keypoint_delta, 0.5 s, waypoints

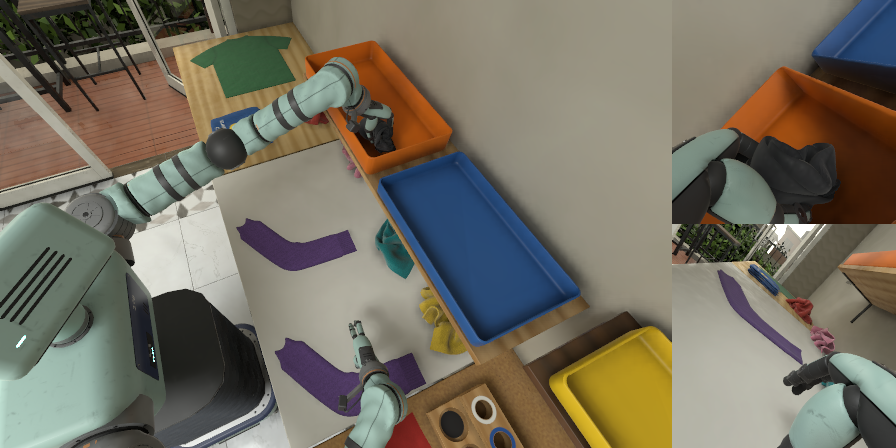R 59 859 140, -12 96 25, -11 -26 96, 81, tips 12 -11 103, 18 88 105, 3 89 105. L 112 563 582, 8 100 -1, -91 7 -40, 15, tips 13 -25 105, 18 -52 106, 4 -52 105. Base. Camera 1696, 1 86 51, 100 -1 0

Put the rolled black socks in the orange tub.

R502501500498499504500502496t500500500m500500500 L506510504501498498475502486t500495499i500503499m500502499
